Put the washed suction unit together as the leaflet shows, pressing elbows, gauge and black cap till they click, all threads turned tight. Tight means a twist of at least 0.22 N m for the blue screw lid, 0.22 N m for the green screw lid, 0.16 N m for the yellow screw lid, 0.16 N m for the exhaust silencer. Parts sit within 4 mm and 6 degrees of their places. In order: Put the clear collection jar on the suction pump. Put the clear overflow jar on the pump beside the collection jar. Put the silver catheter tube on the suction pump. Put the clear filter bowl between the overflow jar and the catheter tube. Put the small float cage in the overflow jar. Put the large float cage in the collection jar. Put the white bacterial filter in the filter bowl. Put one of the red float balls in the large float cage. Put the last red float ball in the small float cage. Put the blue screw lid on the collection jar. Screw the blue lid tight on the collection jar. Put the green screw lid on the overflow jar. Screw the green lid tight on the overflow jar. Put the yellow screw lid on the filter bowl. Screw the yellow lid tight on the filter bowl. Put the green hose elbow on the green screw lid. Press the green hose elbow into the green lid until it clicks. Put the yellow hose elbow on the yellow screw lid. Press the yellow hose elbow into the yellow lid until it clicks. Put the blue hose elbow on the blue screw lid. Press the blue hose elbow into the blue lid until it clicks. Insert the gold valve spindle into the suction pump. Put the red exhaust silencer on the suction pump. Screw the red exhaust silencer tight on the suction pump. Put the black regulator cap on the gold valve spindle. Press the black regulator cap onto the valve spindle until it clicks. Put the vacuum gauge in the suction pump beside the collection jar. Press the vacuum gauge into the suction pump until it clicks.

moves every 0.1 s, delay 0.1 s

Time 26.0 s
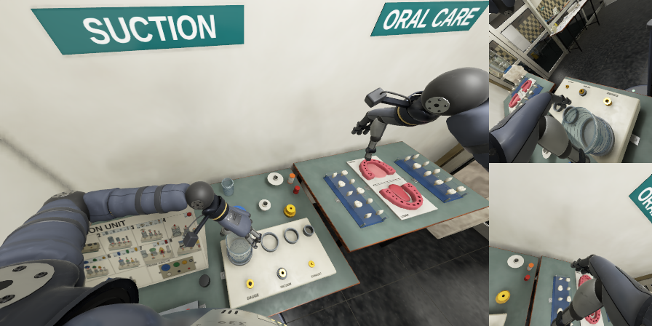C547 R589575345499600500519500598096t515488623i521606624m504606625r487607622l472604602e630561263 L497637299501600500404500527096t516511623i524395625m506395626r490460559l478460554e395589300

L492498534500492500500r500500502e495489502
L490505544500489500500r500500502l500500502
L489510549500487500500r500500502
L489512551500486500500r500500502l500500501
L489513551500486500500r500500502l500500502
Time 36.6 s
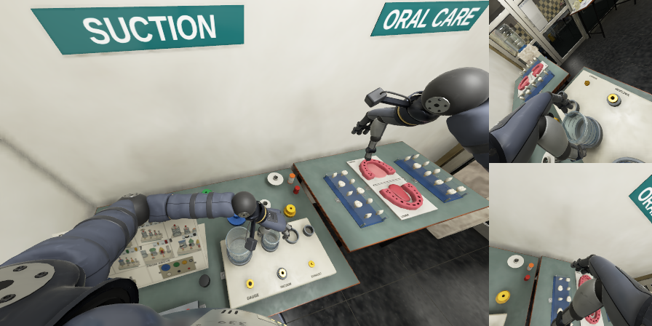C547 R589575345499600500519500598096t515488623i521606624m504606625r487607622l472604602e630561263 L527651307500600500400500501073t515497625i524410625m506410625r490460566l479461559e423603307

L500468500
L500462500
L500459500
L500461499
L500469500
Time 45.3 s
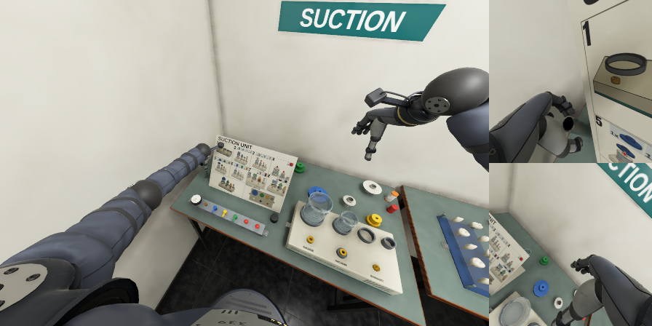C547 R589575345499600500519500598096t515488623i521606624m504606625r487607622l472604602e630561263 L444668408500600500558500418044t515483624i524424625m506423625r490460566l478460559e431597314

Lt500496500i500504500m500505500
Lt500496500i500504500m500505500
Lt500496500i500504500m500505500
Lt500496500i500504500m500505500
Lt500496500i500504500m500505500
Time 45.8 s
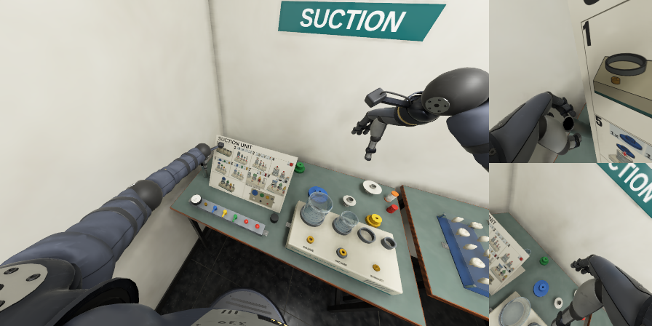C547 R589575345499600500519500598096t515488623i521606624m504606625r487607622l472604602e630561263 L444668408500600500558500418029t515476624i524431625m506432625r490460566l478460559e431597314

Lt500496500i500504500m500505500
Lt500501500i500504500m500499500
Li500505500
Lt500494499i500501500m500503499r500500499
Lt501486497i499502499m500507498r500500497l501500498
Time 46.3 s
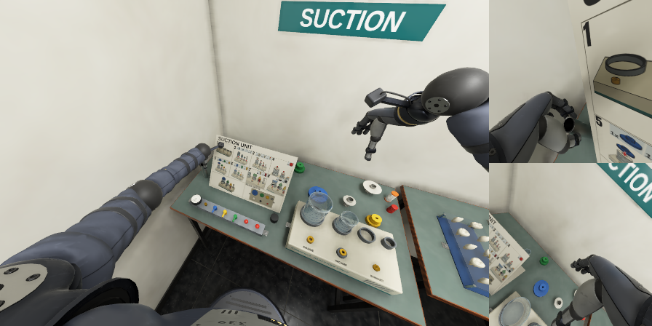C547 R589575345499600500519500598096t515488623i521606624m504606625r487607622l472604602e630561263 L444668408500600500558500418026t515476625i524436626m506434626r490460566l478460559e431597314

hold
L500499499t501487497i499504498m499507498r500500497l501500497
L500493500i499506498m499508497r500500497
L500486500t501487497r500500497l500500498
L501476500500502500500r500500497l500500498
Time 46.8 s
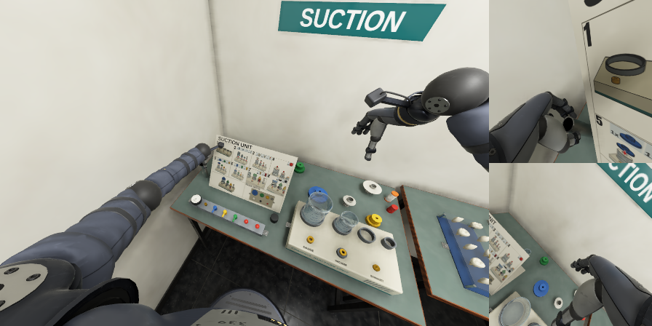C547 R589575345499600500519500598096t515488623i521606624m504606625r487607622l472604602e630561263 L444667407500600500558500418022t515473624i524436625m506435626r490460563l479460556e430597314

L501468499500505500500r500500497l500500498
L501458497500508500500t500485496i499506499m500508497l500499498e473489498
L502452494500510500500t500483495i499507498m500509497r500499497l500499498
L505450492500511500500l500499498
L507452489499511499500m500510496l500499498
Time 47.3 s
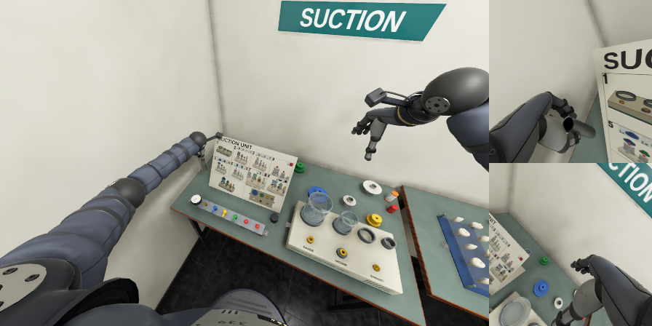C547 R589575345499600500519500598096t515488623i521606624m504606625r487607622l472604602e630561263 L445648406499600500549501413022t515473624i524436625m506435625r490460558l479459553e418593313

L509456486499511499500t501483495r499499499
L510461484500511500500
L513466479500511500500
L516469475499511500500r500498499e483490495
L519473470499511500500
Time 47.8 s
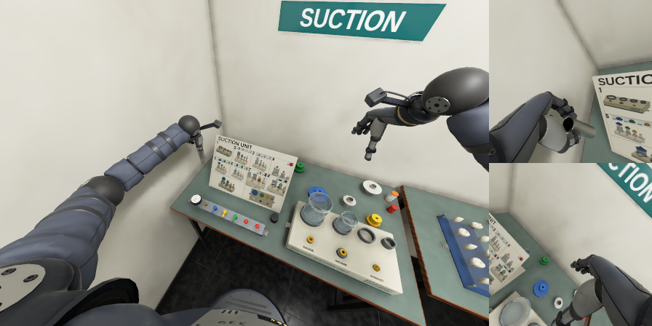C547 R589575345499600500519500598096t515488623i521606624m504606625r487607622l472604602e630561263 L450625398500600501530501405022t515472624i524436625m506435625r490459557l478458551e408588310

L522478466500512500500
L526484461499513499500
L529486459499513499500
L532488460500513500500
L535489463499513500500
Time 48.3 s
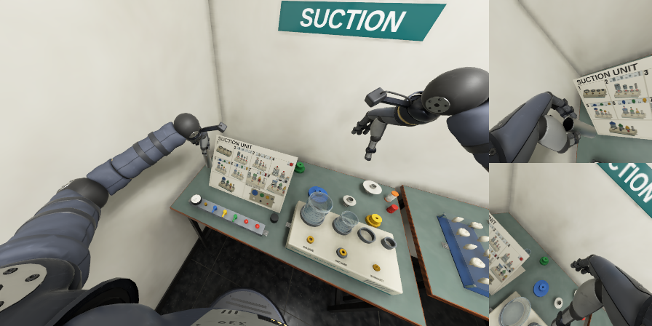C547 R589575345499600500519500598096t515488623i521606624m504606625r487607622l472604602e630561263 L462614379500600500508500400022t515472624i524436625m506435625r490457556l478458551e401586307

L539488467499512500500
L542487472499512500500e517500512
L543488479499511500500e522499515
L540489485500509500500
L532492490500506500500
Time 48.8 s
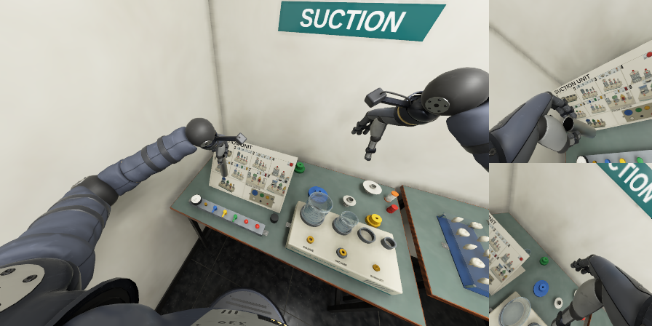C547 R589575345499600500519500598096t515488623i521606624m504606625r487607622l472604602e630561263 L483608362500600500485500401022t515472624i524436625m506435625r490457556l478458551e408587311

L522494495500504499500
L511497499
hold
L499500500
hold
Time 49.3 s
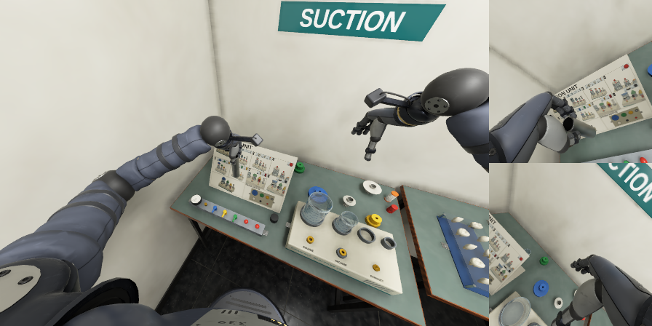C547 R589576345499600500519500598096t515488623i521606624m504606625r487607622l472604602e630562263 L493605360500600500478500402022t515472624i524436625m506435625r490457556l478458551e415587315

hold
B500500494
B500500485
B500500473
R502500499 L502499499 B500500462
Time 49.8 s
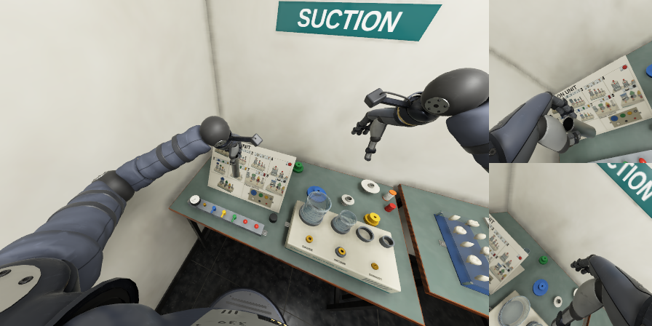C547 R589575345500600500519500598096t515488623i521606624m504606625r487607622l472604602e630562263 L493606359500600500479500402022t515472624i524436625m506435625r490457556l478458551e415587314

L502499499500501501500 B500500452
R502500498 L502499499 B500500444
B500500438
L501499500 B500500431
R500499499 B500500426
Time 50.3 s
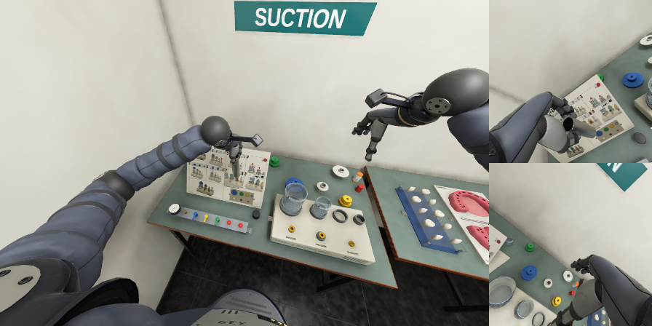C547 R590576345500600500519500598096t515488623i521606624m504606625r487607622l472604602e630561263 L493606359500600500478500403022t515472624i524436625m506435625r490457556l478458551e415587315

R501500499 B500500422
L501500499t500483495 B500500421
B500500420
B500500421
B500500424
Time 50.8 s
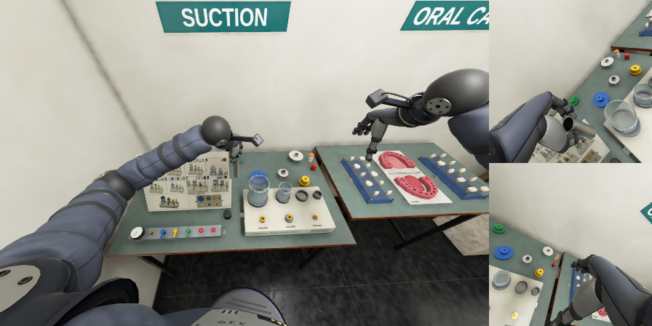C547 R590576345499600500519500598096t515488623i521606624m504606625r487607622l472604602e630562262 L494606360500600500478500403022t515472624i524436625m506435625r490457556l478458551e415587315

B499500429
B499500435
B500500442
R499499500 B500500450
L498500500 B500500459
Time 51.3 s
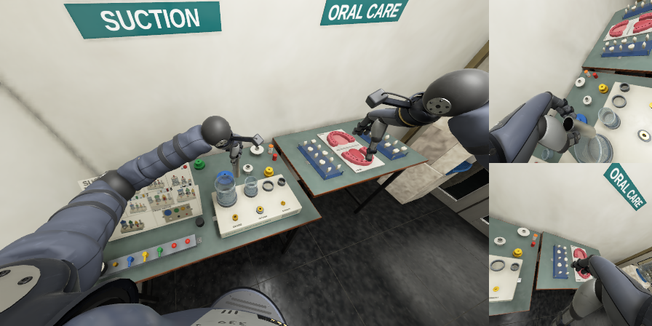C547 R590576345499600500519500598096t515488623i521606624m504606625r487607622l472604602e630562263 L494606360499600500478500403021t515472624i524436625m506435625r490457556l478458551e416587315

B500500469
R498499500 L498499500 B500500480
B500500491
R497500501 L498500500 B505500500
R498500501 L498500500 B515500505
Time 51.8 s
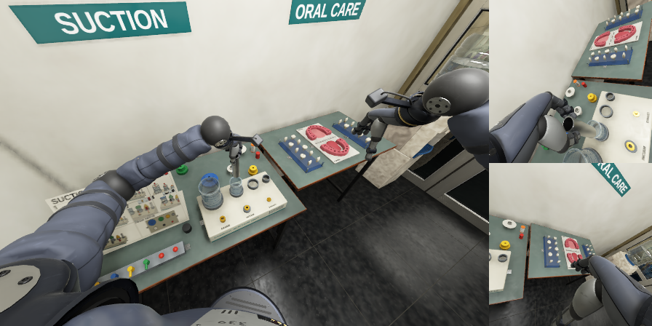C547 R590575345499600500519500598096t515488623i521606624m504606625r487607622l472604602e630562263 L493605360499600500478500403021t515472624i524436625m506435625r490457556l478458551e415587315

B527500509
B538500514
B547501517
B555501519
B561501519
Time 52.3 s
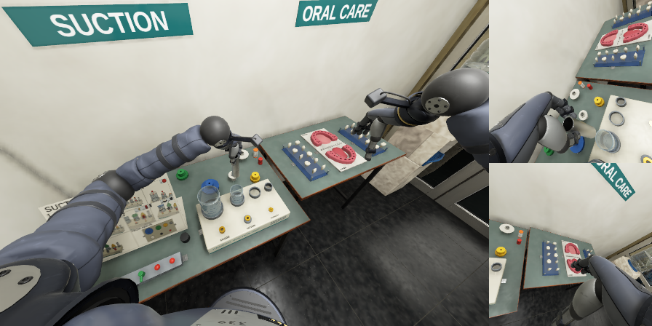C547 R589575345499600501519500598096t515488623i521606624m504606625r487607622l472604602e630562268 L493605360500600500478500403021t515472624i524436625m506435625r490457556l478458551e415587318

B564501520
R499500501 B564501521
B561501519
R500500499 B557501518
B550501516
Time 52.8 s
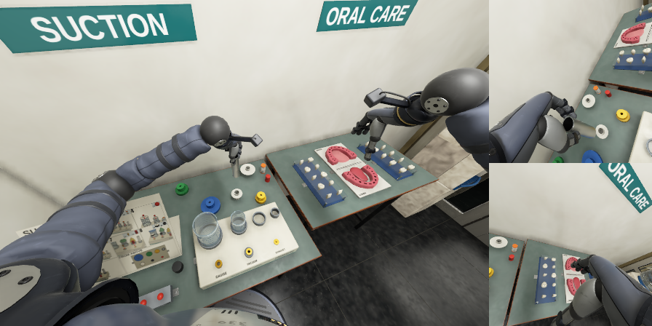C547 R589576345499600500519500598096t515488623i521606624m504606625r487607622l472604602e629561263 L493606359500600500478500403021t515472624i524436625m506435625r490457556l478458551e415587314

B541501513
B530500509
B519500505
hold
hold
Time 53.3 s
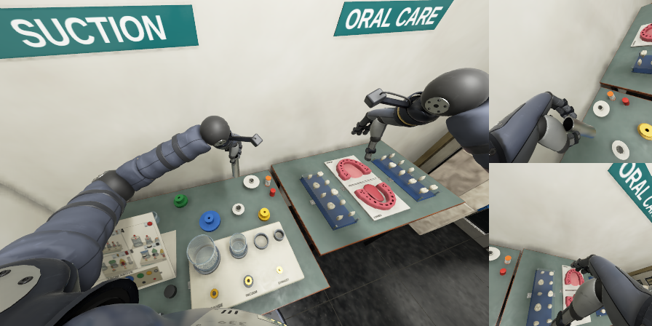C547 R589576345499600500519500598096t515488623i521606624m504606625r487607622l472604602e630561262 L493606359500600500478500403021t515472624i524436625m506435625r490457556l478458551e415587313

hold
hold
hold
hold
hold
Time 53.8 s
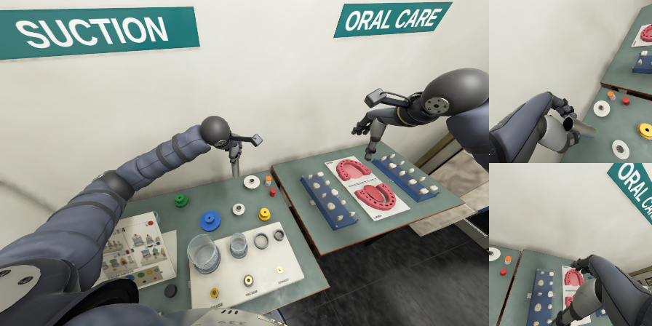C547 R589575345500600500519500598096t515488623i521606624m504606625r487607622l472604602e630562263 L493605360500600500478500403021t515472624i524436625m506435625r490457556l478458551e415587315

hold
hold
hold
L507504493500503500500
L514509486500506500500t500484495m500511495
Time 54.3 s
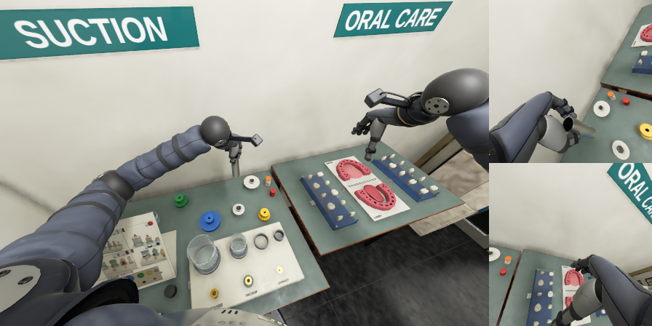C547 R589575345499600500519500598096t515488623i521606624m504606625r487607622l472604602e630562263 L493605360500600500478500403021t515472624i524436625m506435625r490457556l478458551e415587315

L522514477500509500500
L528517470500512500500
L531520466500515500500
L533521466500517500500
L533521467500518500500
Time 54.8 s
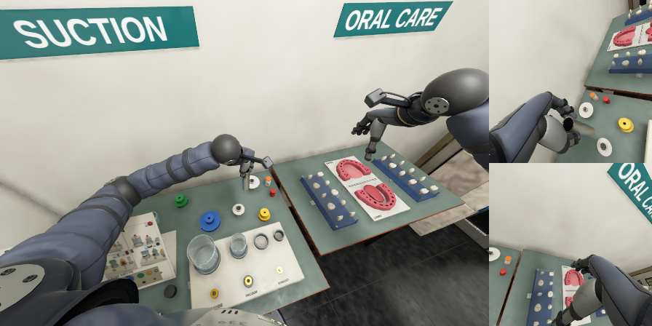C547 R589576345499600500519500598096t515488623i521606624m504606625r487607622l472604602e630562263 L505613347499600500460500408022t515473624i524437625m506436625r490457556l478458551e420593313

L532521466500518500500
L532521466500518499500
L532522466499518499500e515509498
L531523467499518500500
L530524468500517500500
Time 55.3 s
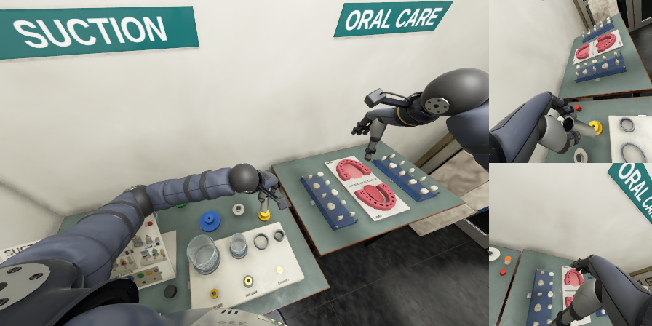C547 R589575345500600500519500598096t515488623i521606624m504606625r487607622l472604602e630562263 L523625328500600500432500427022t515473624i524437625m506436625r490457556l478458551e428600311

L528525471500515500500
L524524475500512499500
L516520482500509499500
L509516489500506500500
L503509496
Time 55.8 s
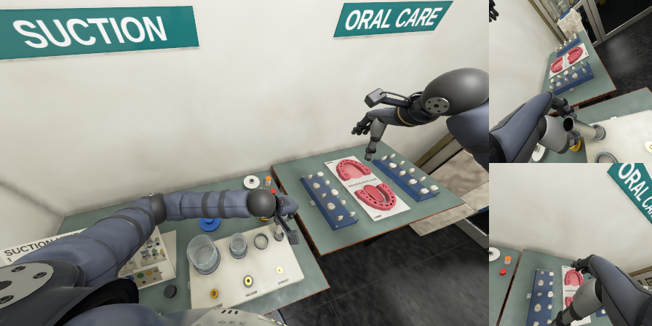C547 R589575345499600500519500598096t515488623i521606624m504606625r487607622l472604602e630562263 L535637314500600500416500446022t515473624i524437625m506436625r490457556l478458551e436605309

hold
L500499501500500499500
L500499500
hold
hold
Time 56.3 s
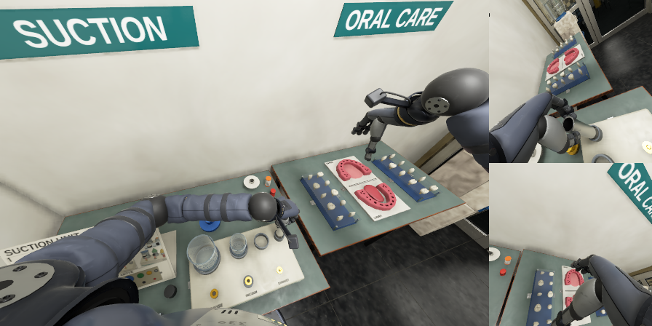C547 R589575345499600500519500598096t515488623i521606624m504606625r487607622l472604602e630562263 L537640313500600500414500449022t515473624i524437625m506436625r490457556l478458551e437606308

hold
L500501500
L501503499
L502505499
L501505499
L500505499
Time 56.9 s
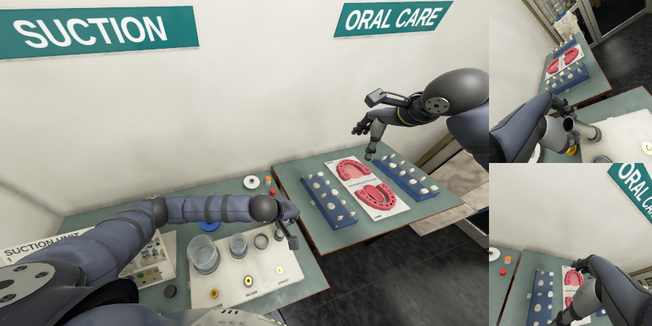C547 R589575345499600500519500598096t515488623i521606624m504606625r487607622l472604602e630562263 L538642313500600500414500449022t515473624i524437625m506436625r490457556l478458551e437607307

L500506500
L500506500
L500505500
L500505500t501483496
L499506500
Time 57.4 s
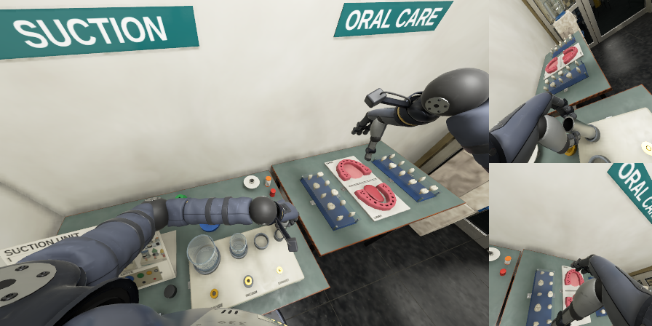C547 R589575345499600500519500598096t515488623i521606624m504606625r487607622l472604602e630562263 L538645312500600500414500449022t515473624i524437625m506436625r490457556l478458551e437608306

L499506499
L500505499
L500505500
L500506500
L500506500
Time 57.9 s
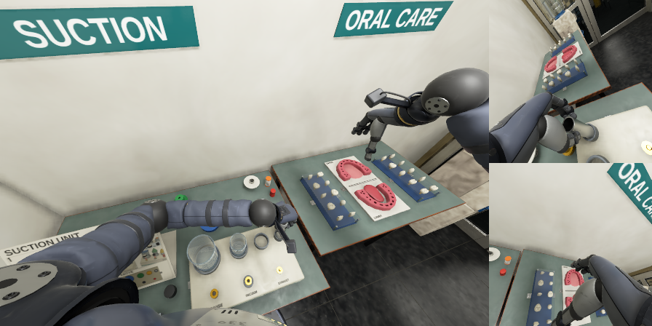C547 R589575345499600500519500598096t515488623i521606624m504606625r487607622l472604602e630562263 L538648312500600500414500449022t515473625i524437625m506436625r490457556l478458551e436609305

L500505500
L500505500
hold
hold
hold
Lt501491498i499503499m500505498
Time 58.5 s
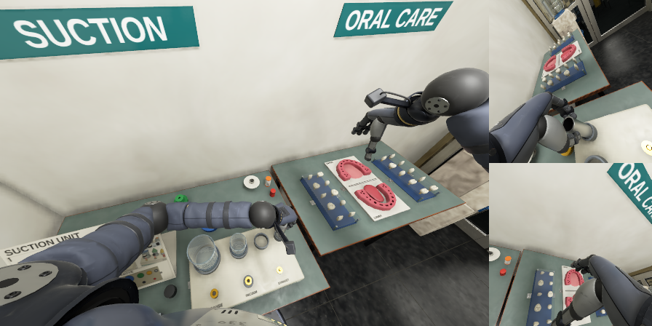C547 R589575345499600500519500598096t515488623i521606624m504606625r487607622l472604602e630562263 L538650312500600500414500449022t515473625i524437625m506436625r490457556l478458551e436610304

Lt501500500i500501500m500501500
L499500500t500502500i500498500m500499500
L499498500t500503500i500497500m500497500
L500491500t500503500i500496500m500496500
L501483500t500506500i500492500m500492500r500501502l500501501
L500479500t500513499i500484500m500485500r500500504l500501504e503491509
L499478499t500515499i500483500m500483500r500501504l500501503
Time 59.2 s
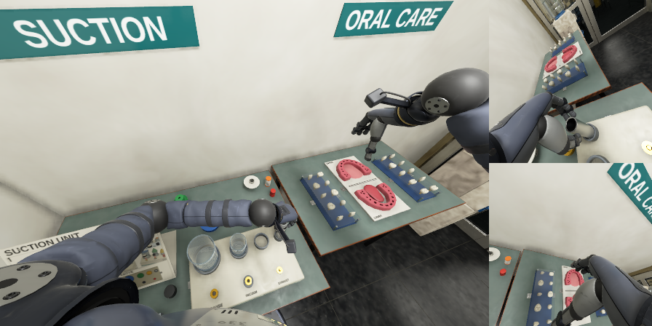C547 R589575345499600500519500598096t515488623i521606624m504606625r487607622l472604602e630562263 L538647313500600500414500449032t515478625i524431625m506430625r490457556l478459551e436609305

L496475500t500511500r500502506l501501505
L492473501r500502505
L484474503r500500503l501501504
L475477503r500500502
L467480504r500500502
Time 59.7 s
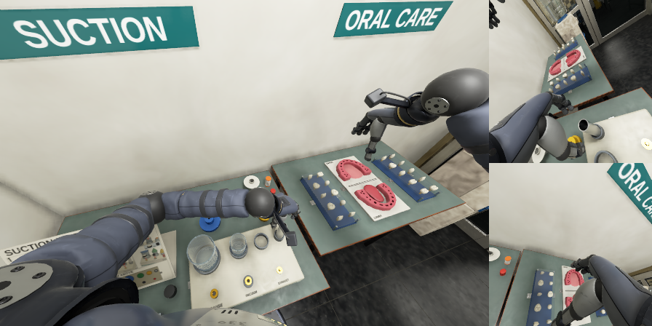C547 R589576345499600500519500598096t515488623i521606624m504606625r487607622l472604602e630562263 L534633313500600500414500449064t515493625i524414625m506414625r490459564l479461558e434604310

L460482505l500500501
L453485505
L450487506e448478491
L448490506
L447492507
